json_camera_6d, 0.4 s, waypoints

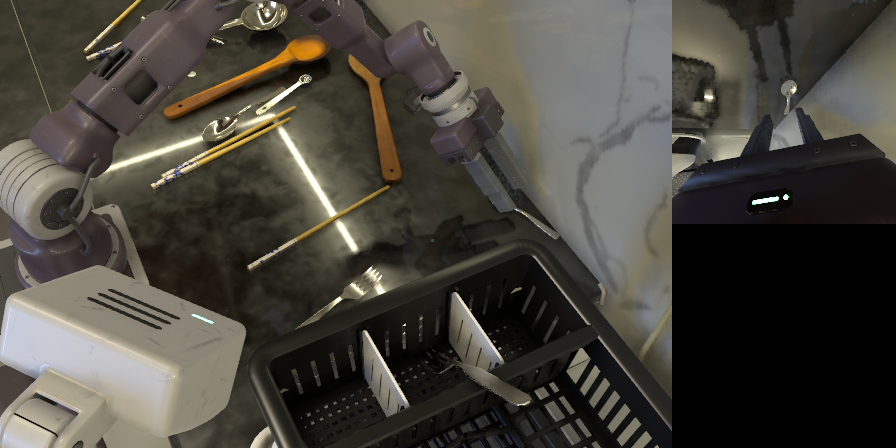R 250 -46 1095, 58 73 36, 51 -67 54, 41. Camera 881, -1 -62 -78
{"arm": {"position": [0.250, -0.046, 1.095], "rotation": [-0.636, 0.134, 0.760, 0.509, -0.667, 0.544], "gripper": 0.041}}

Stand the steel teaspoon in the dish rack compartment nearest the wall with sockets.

{"arm": {"position": [0.261, -0.018, 1.123], "rotation": [-0.635, 0.132, 0.762, 0.507, -0.672, 0.540], "gripper": 0.041}}
